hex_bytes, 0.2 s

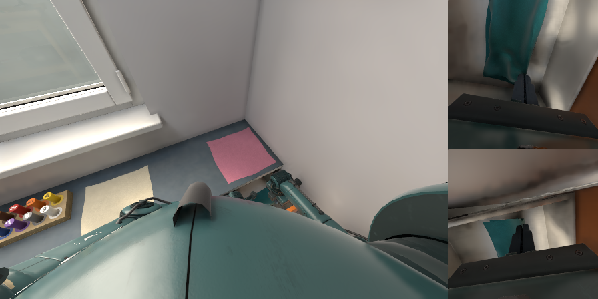R 252 758 281, 17 98 -2, 45 -10 -89, 2. L 76 761 194, 16 99 -2, 45 -9 -89, 2. Base. Head -8 52. Camera 1399, 0 79 61, 100 0 0

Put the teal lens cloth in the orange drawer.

8108657C576F7FC7EBFFE8128667C77637F57EAFFF800800800800800
